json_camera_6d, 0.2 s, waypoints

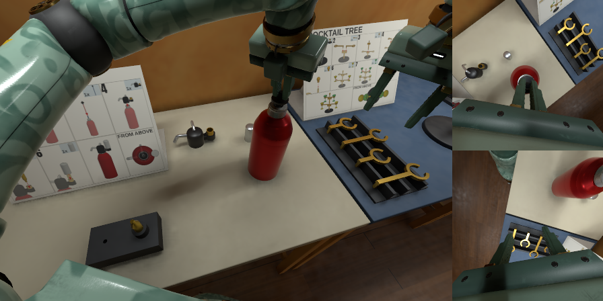R 294 -70 354, 0 65 76, -72 -53 45, 58. L 115 -123 409, 19 39 90, 82 44 -36, 11. Base. Camera 1394, 0 -64 -77
{"right": {"position": [0.294, -0.070, 0.354], "rotation": [-0.696, 0.546, -0.466, -0.718, -0.532, 0.450], "gripper": 0.058}, "left": {"position": [0.115, -0.123, 0.409], "rotation": [0.535, -0.810, 0.239, 0.823, 0.436, -0.365], "gripper": 0.011}, "base": [0.000, 0.000, 0.000]}

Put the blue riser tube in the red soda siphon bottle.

{"right": {"position": [0.294, -0.070, 0.354], "rotation": [-0.697, 0.546, -0.465, -0.718, -0.532, 0.450], "gripper": 0.058}, "left": {"position": [0.114, -0.117, 0.416], "rotation": [0.535, -0.811, 0.237, 0.823, 0.437, -0.364], "gripper": 0.000}, "base": [0.000, 0.000, -0.001]}
